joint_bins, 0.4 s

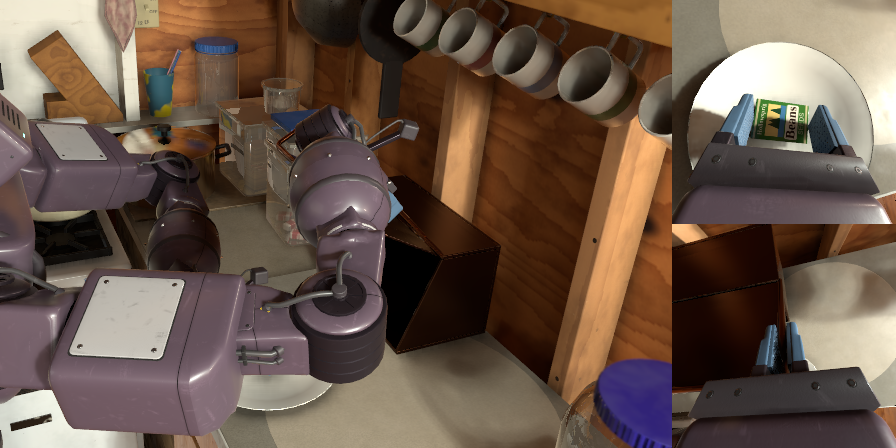R joints 91 49 -55 102 57 -91 -112, 692 -93 302, 65 -1 -76, -2 -100 0, 10. L joints 77 34 -87 123 14 -86 -82, 524 -31 36, 77 -21 -61, -26 -96 1, 69. Torso joints 232. Camera 139 -961 778, 42 79 -44, 89 -44 6

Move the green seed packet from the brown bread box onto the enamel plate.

128 128 128 128 128 128 128 24 125 127 126 126 124 129 129 181 128
